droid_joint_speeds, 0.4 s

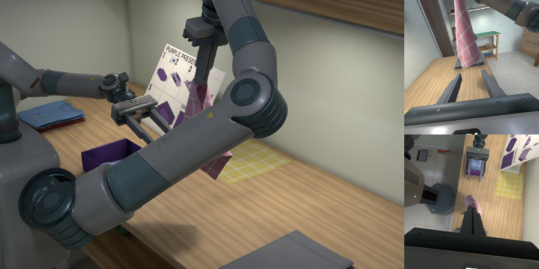R joints 125 33 -78 90 -49 100 -19, 512 -103 1231, -1 35 -94, 100 -1 -2, 2. L joints 90 62 -88 120 -33 37 -62, 511 89 1008, 0 -95 -31, -100 0 -1, 60. Torso joints 567. Base. Camera -381 -1306 1754, 54 73 -41, 79 -61 -3

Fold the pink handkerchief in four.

[0.02, -0.08, 0.03, 0.00, -0.12, 0.10, -0.27, 1.00, 0.00, 0.00, 0.00, 0.00, 0.00, 0.00, 0.00, 0.53, 0.000, 0.000, 0.000, 0.000]
